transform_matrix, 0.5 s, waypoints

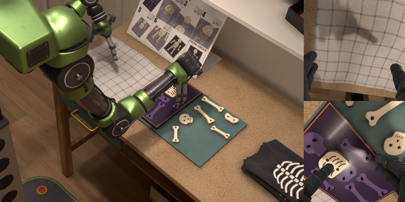R 620 -218 871, 0 0 -100, -60 -80 0, 75, tips 0 -46 145, 12 45 146, -12 46 146. L 540 139 913, -1 0 -100, 9 -100 0, 126, tips 0 75 145, 12 -74 147, -12 -74 147. Base. Camera -475 -984 2248, 53 43 -73, 69 -72 7
right matrix: 0.800 -0.600 0.002 0.620 -0.600 -0.800 -0.002 -0.218 0.003 0.000 -1.000 0.871; gripper: 0.075; thumb: 0.000 -0.046 0.145; index: 0.012 0.045 0.146; middle: -0.012 0.046 0.146
left matrix: 0.996 0.085 -0.006 0.540 0.085 -0.996 -0.001 0.139 -0.006 0.001 -1.000 0.913; gripper: 0.126; thumb: 0.000 0.075 0.145; index: 0.012 -0.074 0.147; middle: -0.012 -0.074 0.147
base: 0.000 0.000 0.000

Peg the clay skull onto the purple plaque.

right matrix: 0.662 -0.749 0.002 0.577 -0.749 -0.662 0.002 -0.303 -0.001 -0.003 -1.000 0.861
left matrix: 0.996 0.085 -0.005 0.541 0.085 -0.996 0.000 0.138 -0.005 0.000 -1.000 0.913
